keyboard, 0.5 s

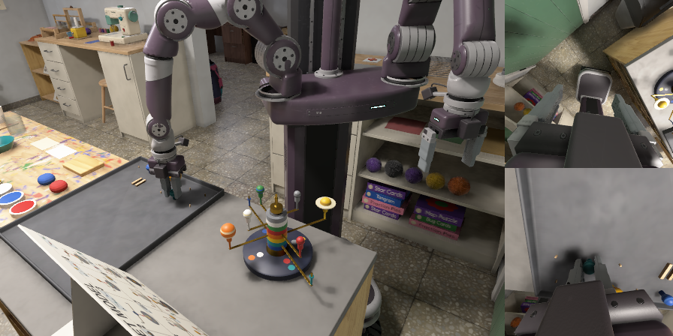R -275 586 854, 0 100 0, -96 0 29, 23. L 408 403 657, 0 100 0, -99 0 -14, 94. Base. Camera 621, -3 51 86, 100 6 0

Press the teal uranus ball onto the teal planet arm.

R> d16 r98 s38 x23
